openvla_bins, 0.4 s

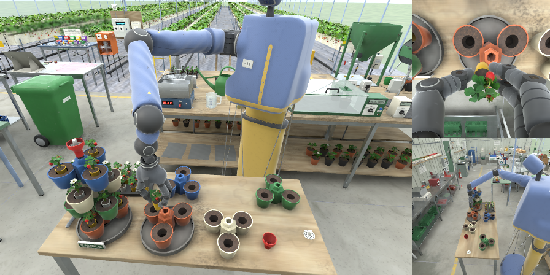R -200 245 861, -1 83 55, 99 9 -12, 23, tips 0 -23 176, 15 22 177, -15 24 178. Base. Camera 895, 1 -84 -54

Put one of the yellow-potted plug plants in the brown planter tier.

143 175 108 129 117 121 15 128 128 128 128 128 128 128 128 128 128 128 128
